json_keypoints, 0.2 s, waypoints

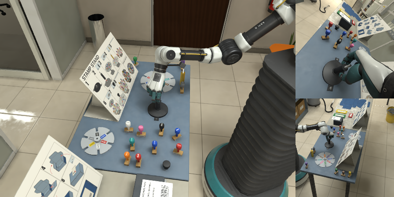R 576 -258 90, 0 -1 -100, 63 78 -1, 29, tips 15 25 124, 24 69 126, 6 69 126, -10 40 64, -22 39 58. Base. Camera 855 491 888, -20 -68 -71, -95 30 -1
{"arm": {"points": [575.4, -257.0, 210.3, 560.6, -277.2, 90.4, 591.0, -239.3, 90.1], "thumb": [15.4, 25.2, 124.1], "index": [24.0, 68.6, 125.6], "middle": [6.2, 68.9, 125.6], "ring": [-9.8, 40.3, 64.2], "little": [-21.5, 39.0, 58.1]}, "base": [0.0, 0.0, 0.000]}

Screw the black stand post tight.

{"arm": {"points": [576.7, -258.0, 211.2, 568.8, -280.9, 91.2, 584.8, -235.1, 91.2], "thumb": [15.7, 25.2, 124.1], "index": [24.4, 68.6, 125.6], "middle": [5.7, 68.5, 125.6], "ring": [-9.9, 40.4, 64.1], "little": [-21.3, 39.0, 58.1]}, "base": [-0.1, -0.1, 0.000]}
